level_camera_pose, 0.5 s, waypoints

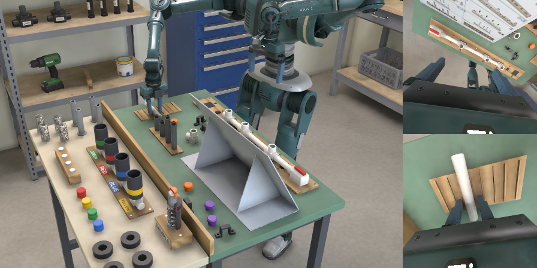R -194 970 1783, 0 100 1, 88 0 48, 36. L 222 653 1462, 0 100 0, -69 0 72, 110. Base. Camera 997, 0 52 85, 100 -1 0
R452742696500600501588500548036 L555663615500600500431500572110 B500500500

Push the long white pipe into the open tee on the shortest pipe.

R452742696500600501588500548000 L555663616
